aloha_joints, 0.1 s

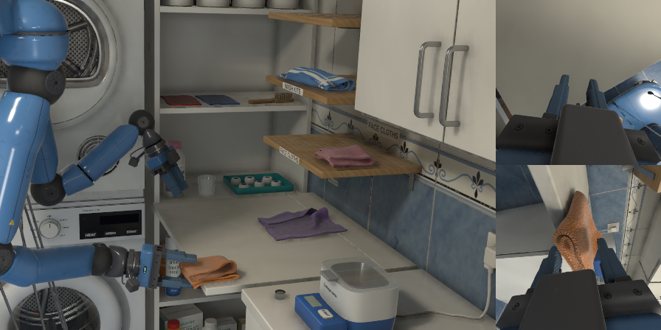R joints -37 -29 105 -90 -51 11, 420 -179 7, 96 -26 -14, 14 -4 99, 57. L joints 5 1 128 15 -102 -43, 494 195 104, 46 -21 -87, -67 -73 -18, 30. Torso joints 681. Base. Camera -9 -1657 677, 35 90 -25, 94 -35 3
[0.083, 0.024, 2.239, 0.255, -1.788, -0.754, 0.31, -0.641, -0.502, 1.839, -1.575, -0.893, 0.187, 0.60, 0.681, 0.000, 0.000, 0.000]

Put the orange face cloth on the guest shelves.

[0.083, 0.023, 2.240, 0.255, -1.788, -0.754, 0.31, -0.639, -0.507, 1.847, -1.573, -0.892, 0.183, 0.33, 0.681, 0.000, 0.000, 0.000]
